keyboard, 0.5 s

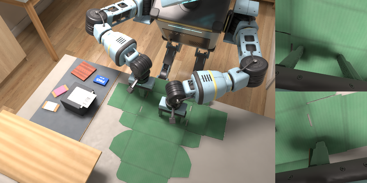R -17 902 602, 0 100 0, -93 0 37, 0. L 113 926 480, 0 100 0, -93 0 37, 90. Base. Camera 941, -4 83 56, 100 5 0

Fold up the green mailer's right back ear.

R> a91 r2 s69
